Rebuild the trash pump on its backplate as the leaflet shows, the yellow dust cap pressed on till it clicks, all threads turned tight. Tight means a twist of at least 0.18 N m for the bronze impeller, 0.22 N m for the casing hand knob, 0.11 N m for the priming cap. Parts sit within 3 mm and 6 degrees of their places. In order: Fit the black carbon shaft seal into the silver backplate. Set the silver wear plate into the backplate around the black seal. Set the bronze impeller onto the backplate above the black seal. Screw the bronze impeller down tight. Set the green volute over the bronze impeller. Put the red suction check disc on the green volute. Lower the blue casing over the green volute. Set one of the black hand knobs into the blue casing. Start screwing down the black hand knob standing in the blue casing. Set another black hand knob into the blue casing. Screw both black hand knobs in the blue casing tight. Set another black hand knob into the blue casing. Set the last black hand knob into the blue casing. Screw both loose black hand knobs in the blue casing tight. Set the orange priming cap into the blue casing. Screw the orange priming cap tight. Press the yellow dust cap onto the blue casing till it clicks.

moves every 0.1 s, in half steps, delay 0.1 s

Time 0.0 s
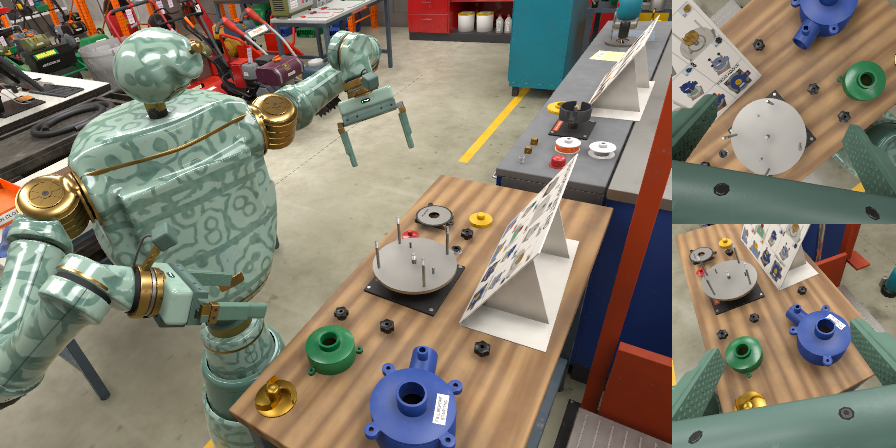C535 R455616378571554546562485423110e359631358 L512615471522588457402519490110e504589563

hold
B500502501
B499507505
B497514511
B496522516
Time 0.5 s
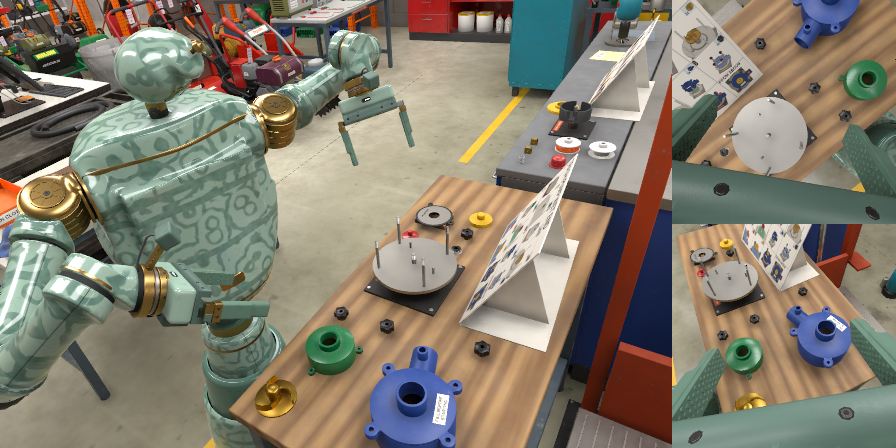C535 R458617380570554547563485424110e363631359 L513615474523588458403520489110e504589567

R504498506 B495529521
L503500504 B494535525
B493539529
B492543531
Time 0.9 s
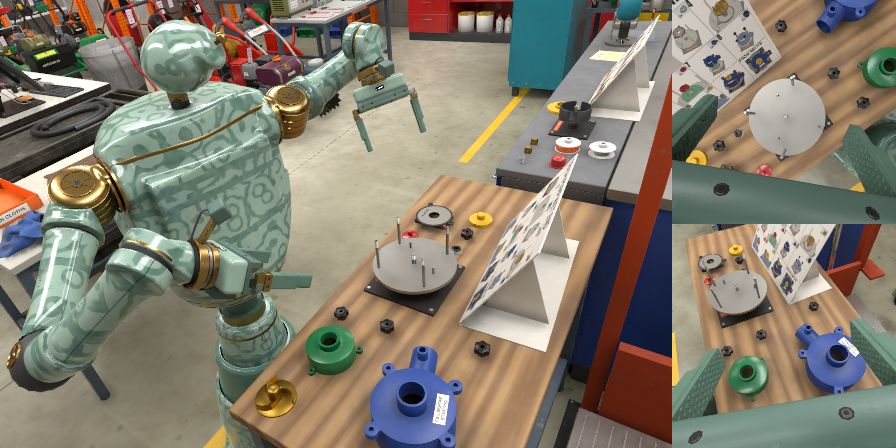C535 R474616396566554552568485428110e380631368 L523615493525588460404520482110e507589585

B491546533
B491548535
B491548535
B491547535
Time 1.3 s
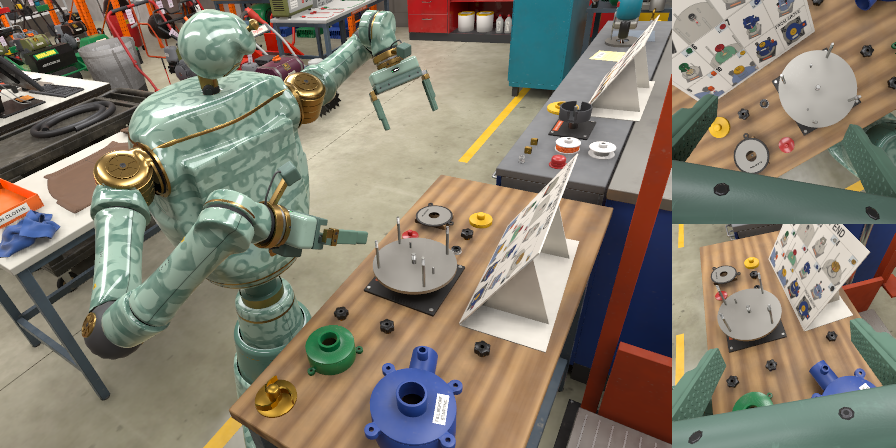C535 R495616420561554558575485436110e404631382 L533615521529588462406519472110e508589610

B492545533
B493542531
B493538527
B494533524
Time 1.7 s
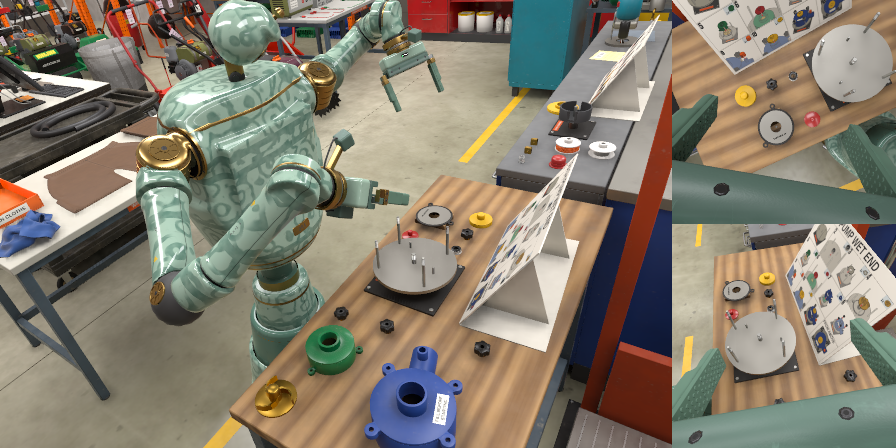C535 R511616443555554563580485443110e424631397 L540615547532588465409519464110e507589634

B495527519
B497520515
B498513509
hold
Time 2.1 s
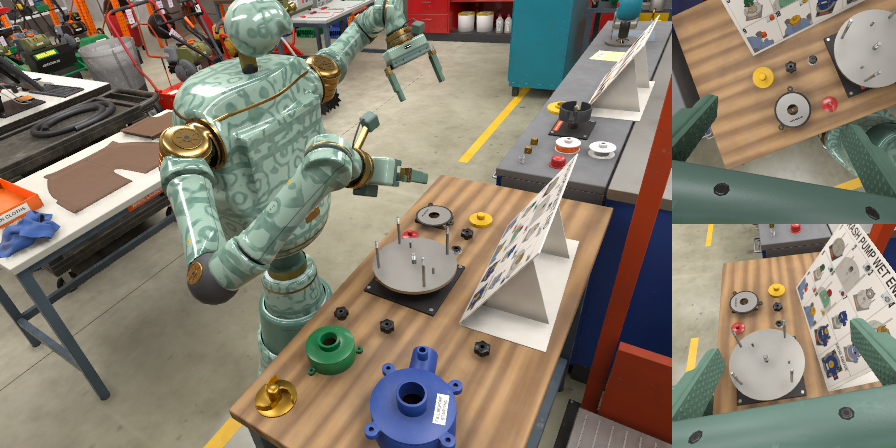C535 R519616455552554566583485446110e434631405 L543615561534588466410519460110e506589646

hold
hold
hold
hold
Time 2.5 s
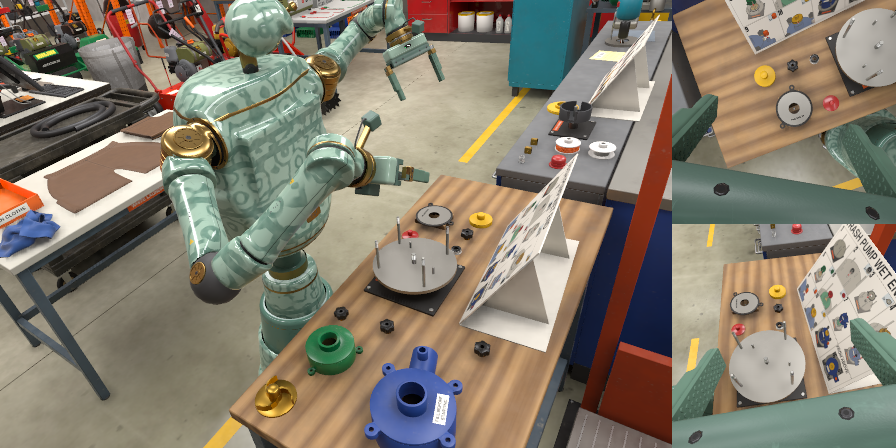C535 R518616455553554566583485446110e433631406 L543615560534588467410520460110e506589646

hold
hold
hold
hold
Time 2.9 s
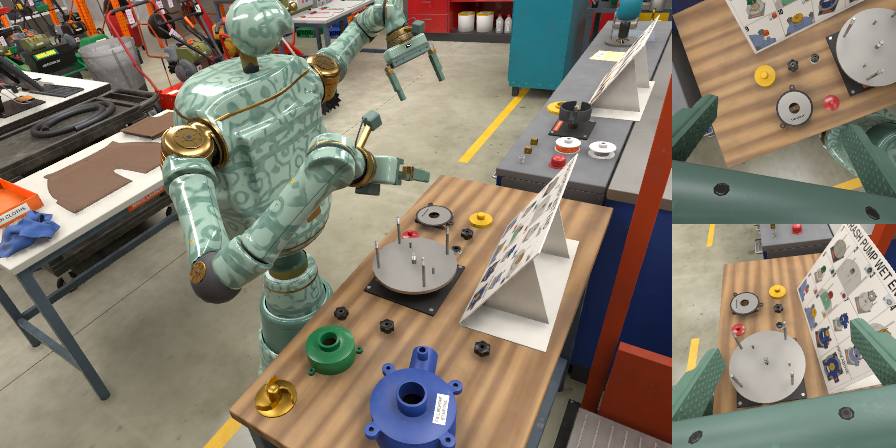C535 R518616455553554566583485446110e434631406 L543615561534588467410519460110e506589646

hold
R487514480498514513500
R474530458497528528500
R465542440496546540500
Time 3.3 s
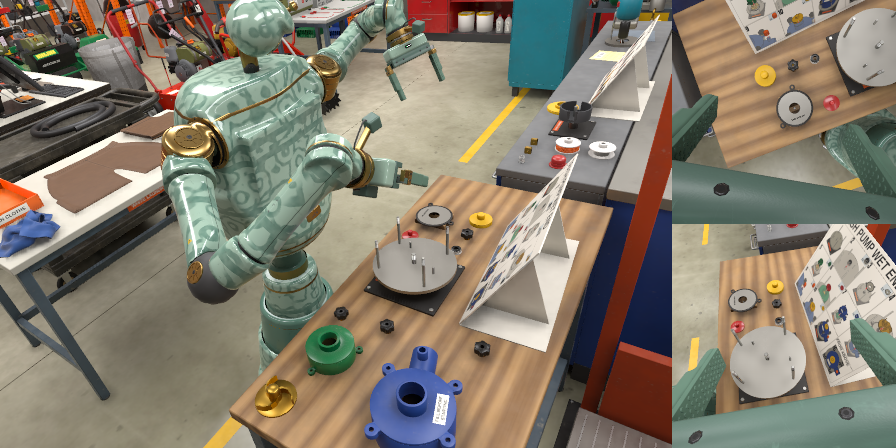C535 R516619451553560560579492439110e430629404 L543615561534588466410519460110e506589646

R463546435493558546500
R463546435491566545500
R464544437491572540500
R464540437492576534500e471482490
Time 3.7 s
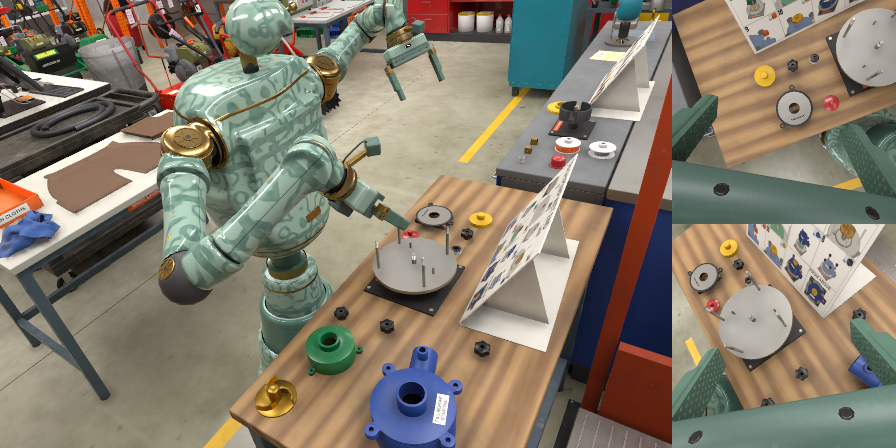C535 R509629438553578532543508410110e421624400 L543615561534588467410519460110e506589646

R464538437491578527500
R467538437491578518500
R465538436490580511500
R461540434489580504500
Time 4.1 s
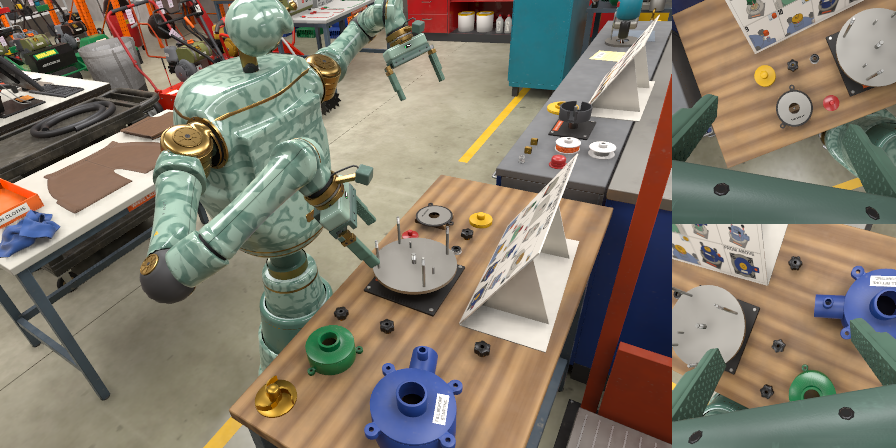C535 R501637424550587497486505401110e415622399 L543615561534588467410519460110e506589646

R460538433489578499500e462480492
R463534439489564495500e462474492
R471526450492546494500e465480494
R483516471496524496500e483488498
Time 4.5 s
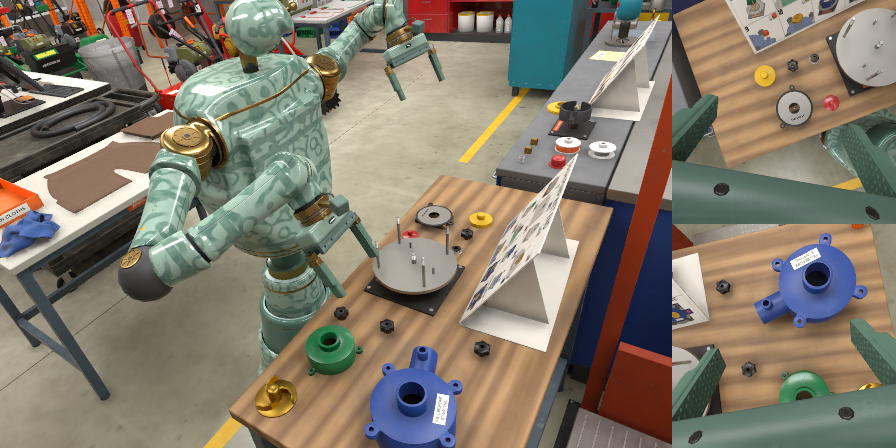C535 R494644412545584470443500418110e407618397 L543615561534588467410520460110e506589646

hold
hold
R499500502500500500500
R499500502
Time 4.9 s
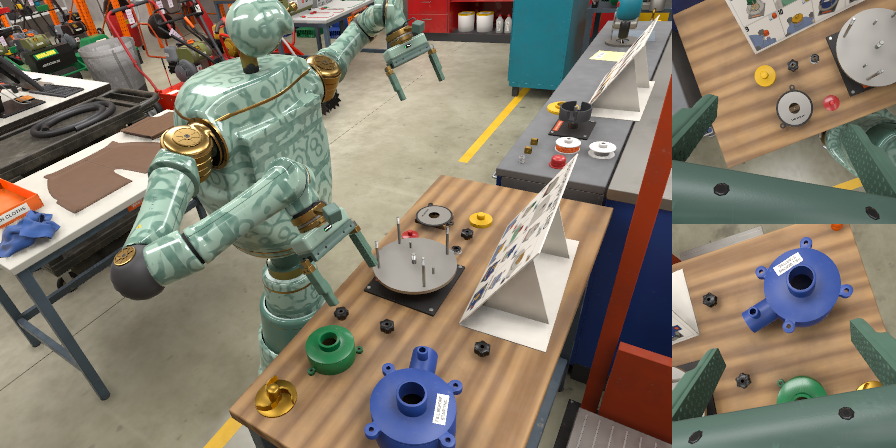C535 R493645411544583467440500420110e406617397 L543615561534588467410520460110e506589646

hold
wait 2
L505498498496496498500
L512496495495492497500
L515492492491490496500
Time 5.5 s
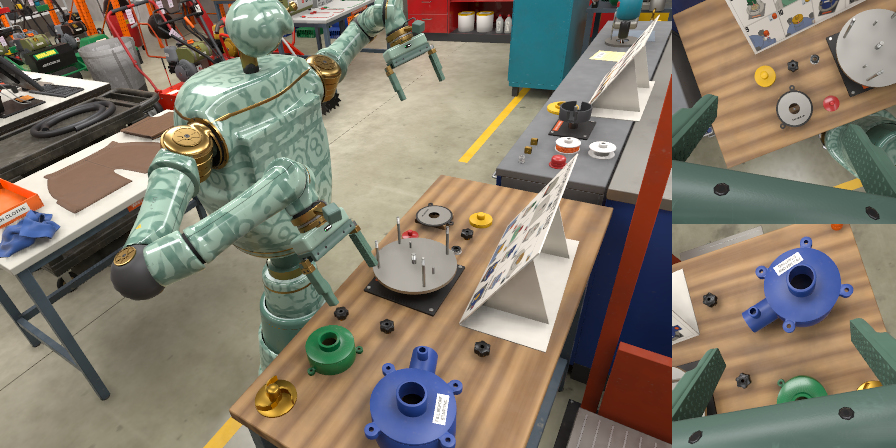C535 R493645411544583467440500420110e406617397 L544615560535587466411520458110e506590646

L521490488487486494500
L529486487483482494500
L532484485481480493500
L538480483479478489500e504498497
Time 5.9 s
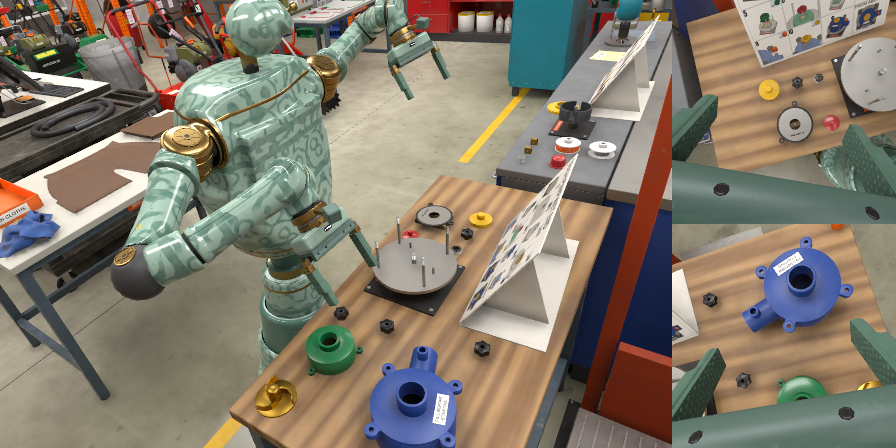C535 R493645411544583467440500420110e406617397 L549612558543582462417518447110e507590645

L541476480472476488500e501500498
L546468478469476487500e500498500
L547462477465476485500
L548458475461478485500
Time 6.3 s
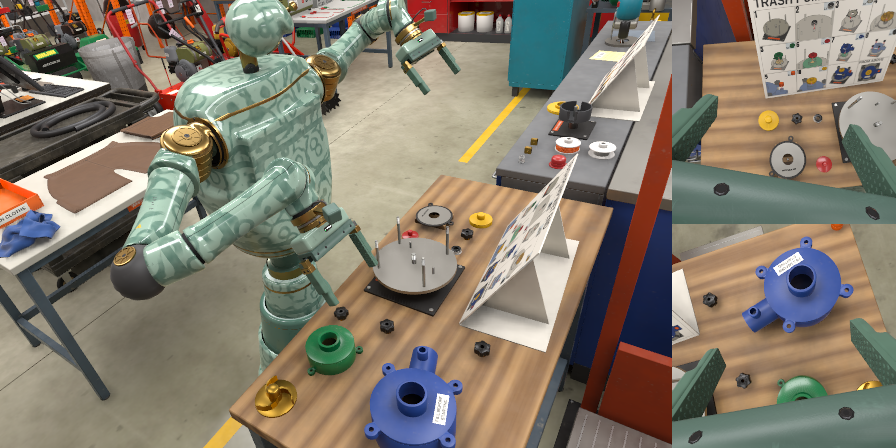C535 R493645411544583467440500420110e406617397 L558607554556570455429512431110e508590645

L547452472457480483500
L546446471455482482500e505504498
L542440469453486483500e505502498
L534434468451492482500e504498497
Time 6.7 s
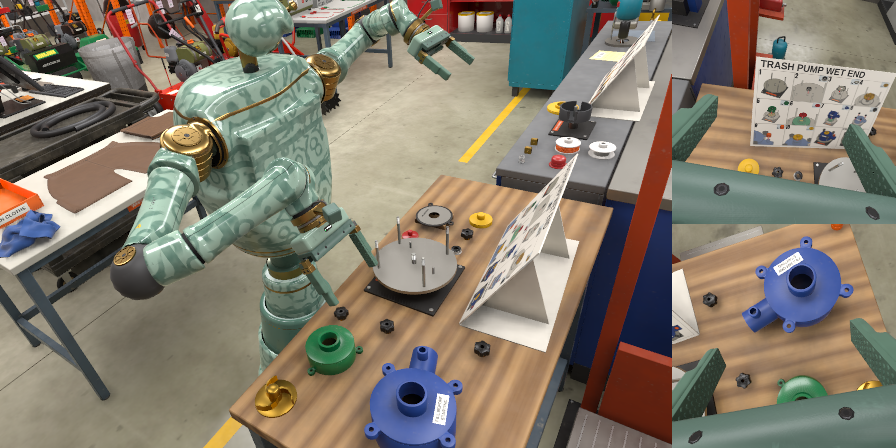C535 R493645411544583467440500420110e406617397 L568597548569548446440496420110e510591644

L526432466449498481500e504500497
L515430465449504481500e504506500
L505432462451512482500e505506498
L493434461453518483500e505504498
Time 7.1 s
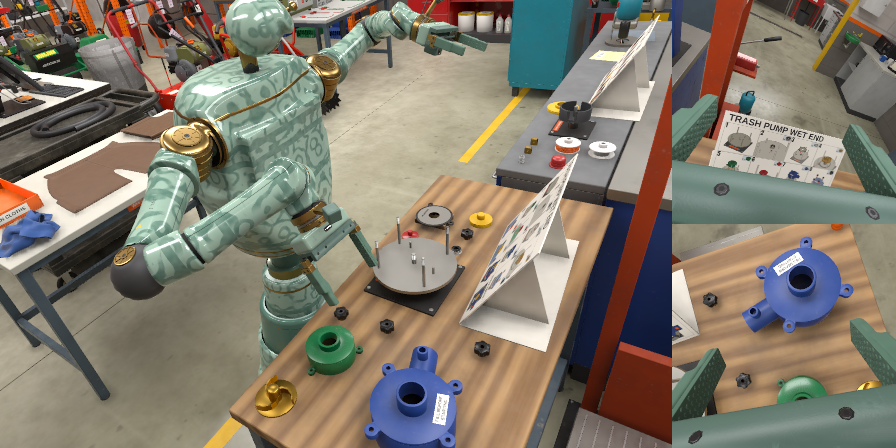C535 R493645411544583467440500420110e406617397 L572583540573517434439475425110e511592644

L478442458458526486500e505504498
L464452455463534488500e506504496
L453466455471538490500e508506497
L444478456479542492500e509508496
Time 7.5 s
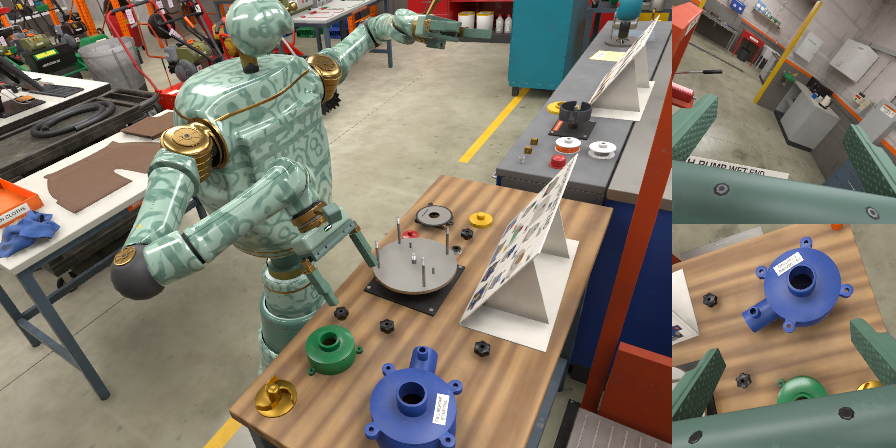C535 R493645411544583467440500420110e406617397 L567573531559490420423462448110e513593643

L435494456487546494500e509508496
L428512460497550496500e509510496
L425530463507550499500
L427546468517546502500e512508495
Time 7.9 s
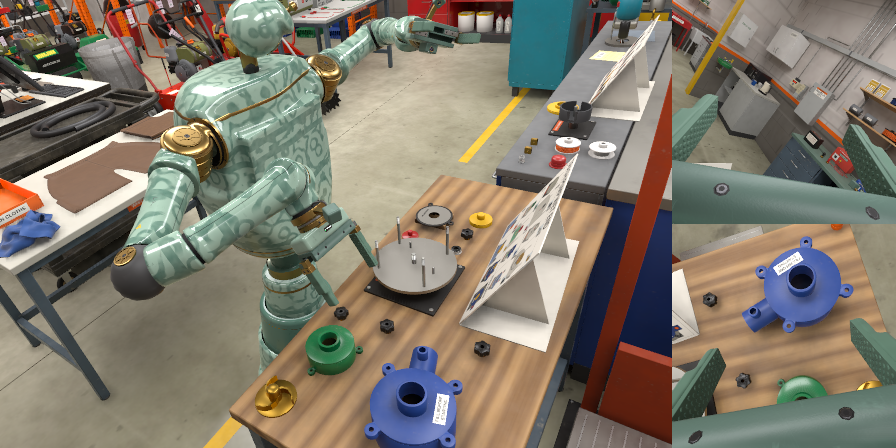C535 R493645411544583467440500420110e406617397 L553573523529483406410462479110e514595642

L432566475527542504500e510506494
L442586482537536507500e511510496
L453598492542530510500e509508496
L467606504547522510500e509506496
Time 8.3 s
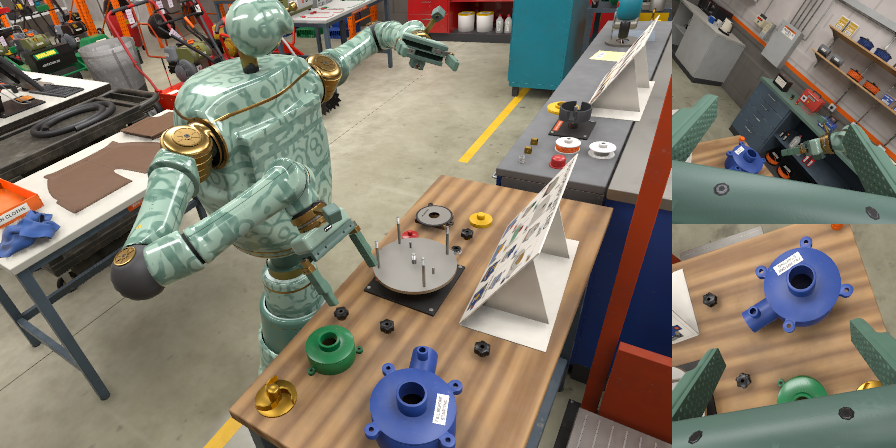C535 R493645411544583467440500420110e406617397 L540588518502504400409460497110e517597641

L479612514553512511500e509508496
L495614524555504510500
L511612532558494509500
L524608541556486508500
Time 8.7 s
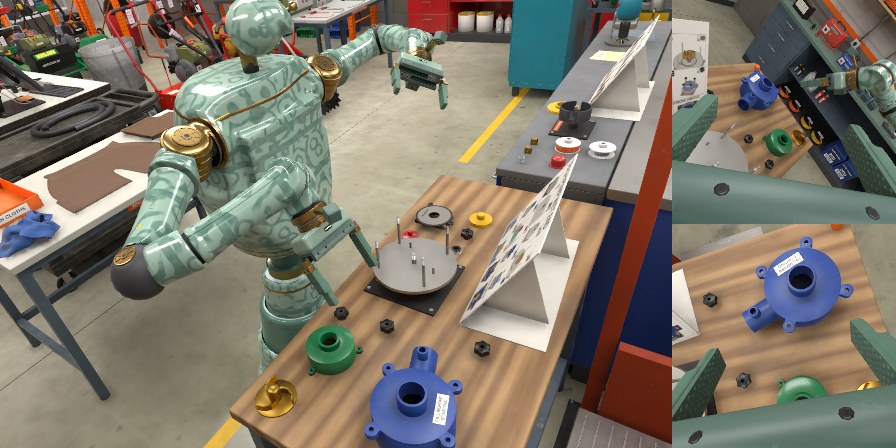C535 R493645411544583467440500420110e406617397 L537611521493539408412455488110e518598640

L534598548555478507500
L542590554551470505500
L549578558548464502500
L555566561545460500500
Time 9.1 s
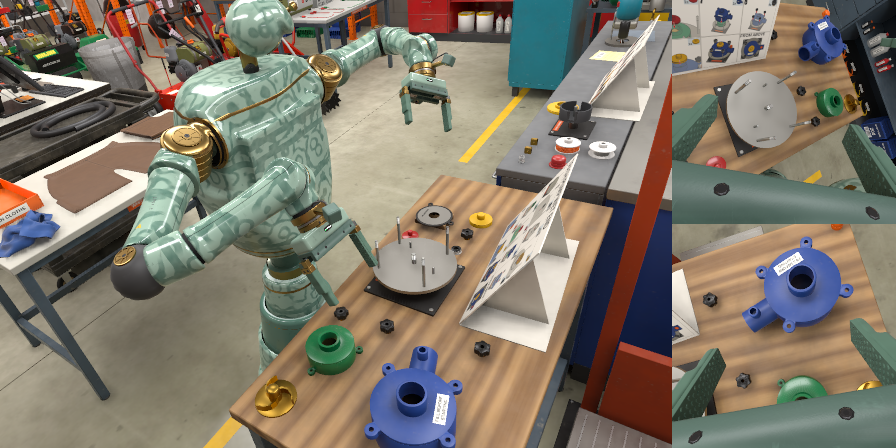C535 R493645411544583467440500420110e406617397 L544631531504570429419461457110e519599639

L557554562539458497500
L557544562533456496500
L553534560528456494500
L550524556524456492500
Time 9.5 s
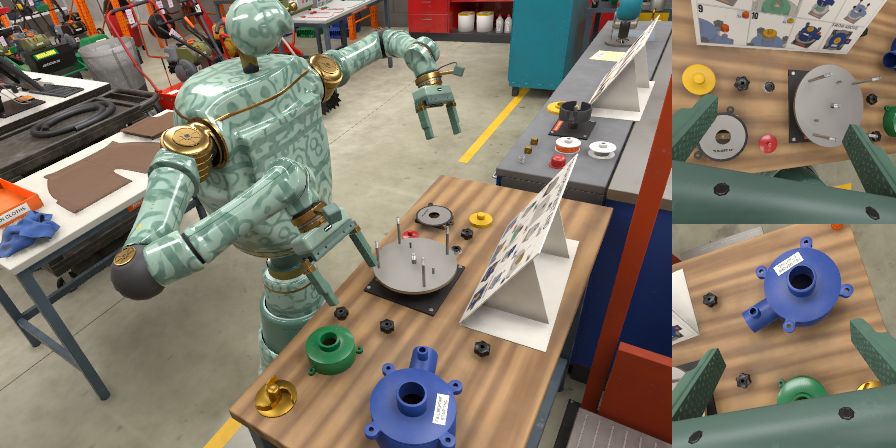C535 R493645411544583467440500420110e406617397 L556642544523586454437477426110e521600638

L546516552521458490500
L543510548517460488500
L536506545512464488500
L531502540510466489500
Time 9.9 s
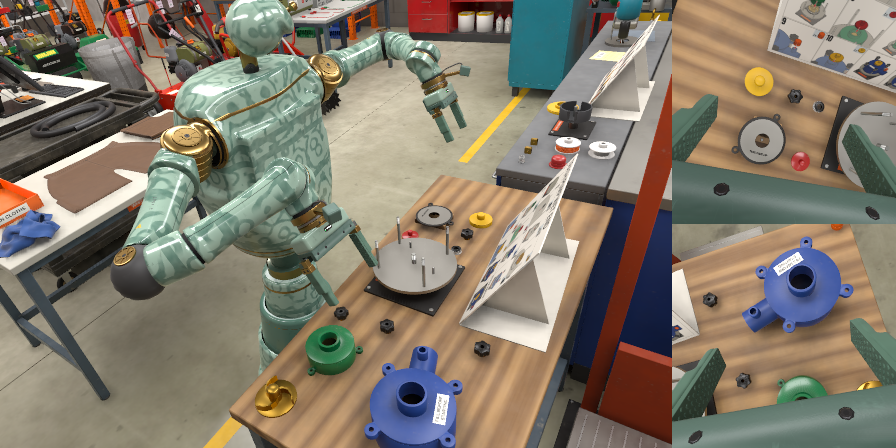C535 R493645411544583467440500420110e406617397 L566646555540588475461492408110e522602637

L528500534507470490500
L524498528507474490500
L518498522504480491500
L513496518504484493500
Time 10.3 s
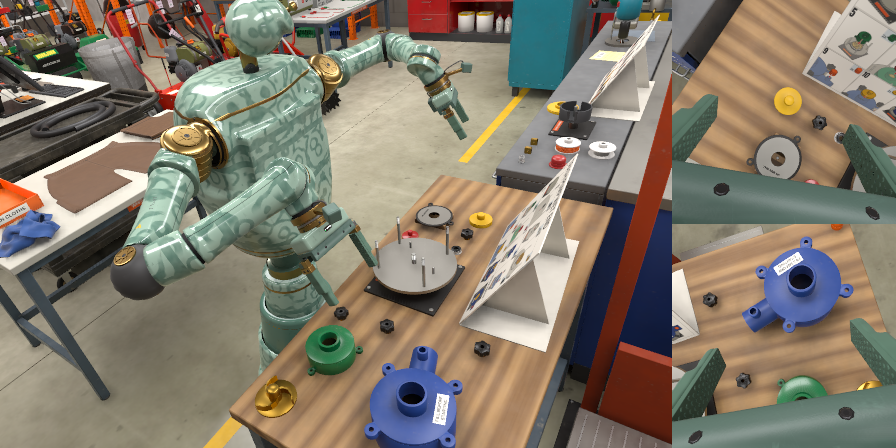C535 R493645411544583467440500420110e406617397 L572646561550586489481499402110e522603637

L508496515502488496500
L504498509501492498500
hold
L500500500
